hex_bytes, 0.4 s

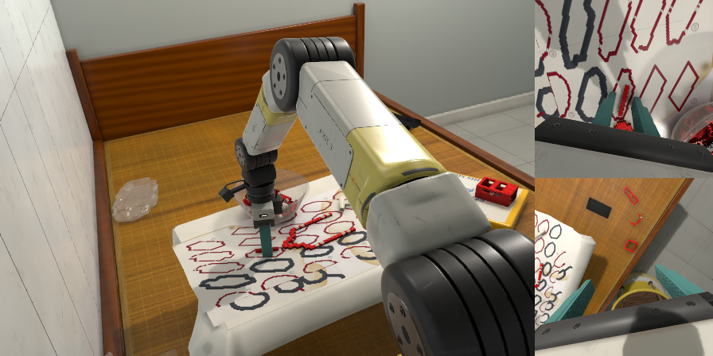R 514 361 743, 0 100 0, 90 0 -43, 110. L -63 702 887, 0 100 0, -7 0 100, 30. Camera 976, -4 50 87, 100 9 0

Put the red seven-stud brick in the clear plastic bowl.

8008008008008008000008018038037F3807802FFF
